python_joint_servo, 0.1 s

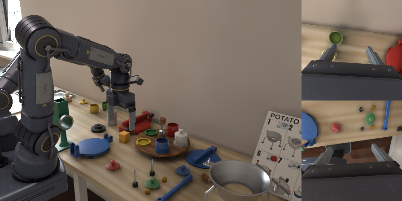R joints -13 -2 -15 114 -22 69 6, 339 -286 253, 0 0 -100, 0 -100 0, 110. L joints 6 50 2 61 -29 41 13, 714 294 153, 46 4 -88, 9 -100 1, 84. Torso joints 542. Base. Camera -273 -1042 687, 67 66 -34, 70 -71 1
right.servo_j([-0.231, -0.038, -0.267, 1.990, -0.387, 1.203, 0.109])
right.gripper.move(0.110)
left.servo_j([0.106, 0.872, 0.034, 1.072, -0.510, 0.716, 0.221])
left.gripper.move(0.084)
torso.move(0.542)
base.move(0.000, 0.000, 0.000)

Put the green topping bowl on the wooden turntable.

right.servo_j([-0.228, -0.038, -0.271, 1.989, -0.386, 1.200, 0.100])
left.servo_j([0.100, 0.874, 0.031, 1.071, -0.513, 0.717, 0.227])
base.move(0.000, 0.020, 0.051)
